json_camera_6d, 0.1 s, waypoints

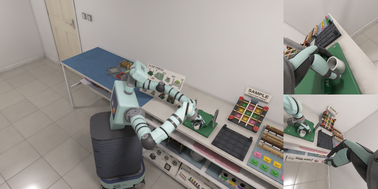R 344 199 1283, -3 79 61, 95 -16 26, 1, tips 13 29 105, 14 49 105, 5 36 62. L 463 252 1642, -4 82 58, -91 -27 32, 60, tips 12 -4 105, 18 -74 105, 5 -79 105. Base. Camera 1240, 3 -79 -61
{"right": {"position": [0.344, 0.199, 1.283], "rotation": [-0.299, -0.591, 0.749, 0.954, -0.158, 0.255], "gripper": 0.001, "thumb": [0.013, 0.029, 0.105], "index": [0.014, 0.049, 0.105], "middle": [0.005, 0.036, 0.062]}, "left": {"position": [0.463, 0.252, 1.642], "rotation": [-0.417, 0.510, -0.752, -0.908, -0.273, 0.319], "gripper": 0.060, "thumb": [0.012, -0.004, 0.105], "index": [0.018, -0.074, 0.105], "middle": [0.005, -0.079, 0.105]}, "base": [0.000, 0.000, 0.000]}

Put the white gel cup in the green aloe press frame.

{"right": {"position": [0.344, 0.199, 1.283], "rotation": [-0.298, -0.587, 0.753, 0.954, -0.157, 0.254], "gripper": 0.001, "thumb": [0.013, 0.031, 0.104], "index": [0.013, 0.048, 0.105], "middle": [0.005, 0.036, 0.062]}, "left": {"position": [0.464, 0.237, 1.634], "rotation": [-0.411, 0.519, -0.750, -0.910, -0.274, 0.310], "gripper": 0.061, "thumb": [0.013, -0.004, 0.105], "index": [0.017, -0.074, 0.105], "middle": [0.001, -0.081, 0.105]}, "base": [0.000, 0.000, 0.000]}
